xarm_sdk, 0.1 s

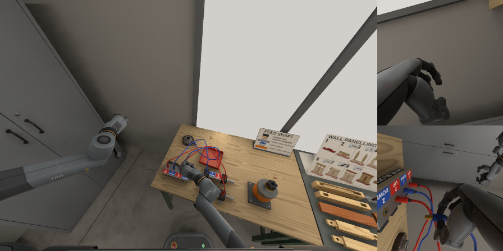R 497 13 153, 90 5 -44, 8 96 27, 1, tips 16 32 108, 25 55 109, 6 45 63, -14 43 56. L 597 381 399, 62 69 -39, -78 59 -19, 14, tips 18 -25 108, 26 -68 109, 6 -44 75, -13 -40 67. Base. Camera 130 2 853, 70 0 -71, 0 -100 0
right.set_servo_cartesian([496.7, 13.4, 152.7, 148.4, 58.9, 147.6])
right.set_gripper_position(12)
right.move_thumb(15.6, 32.1, 107.5)
right.move_index(24.6, 54.9, 109.0)
right.move_middle(5.6, 45.2, 62.9)
right.move_ring(-13.6, 43.4, 56.1)
left.set_servo_cartesian([596.9, 381.2, 399.5, -154.1, 64.5, -103.5])
left.set_gripper_position(125)
left.move_thumb(17.7, -25.2, 108.0)
left.move_index(25.9, -67.7, 108.9)
left.move_middle(5.6, -43.9, 75.0)
left.move_ring(-13.1, -40.4, 67.0)
base.move(0.0, 0.0, 0.0)

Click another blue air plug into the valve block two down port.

right.set_servo_cartesian([500.0, 13.3, 138.7, 147.9, 58.9, 146.8])
right.set_gripper_position(0)
right.move_thumb(20.2, 49.2, 99.1)
right.move_index(23.7, 39.1, 99.1)
right.move_middle(5.6, 45.2, 62.8)
right.move_ring(-13.5, 43.0, 56.1)
left.set_servo_cartesian([597.4, 379.5, 399.7, -154.1, 64.6, -103.6])
left.set_gripper_position(126)
left.move_thumb(17.7, -25.3, 108.1)
left.move_index(25.9, -67.6, 108.9)
left.move_middle(5.6, -44.2, 74.8)
left.move_ring(-13.3, -40.9, 66.2)
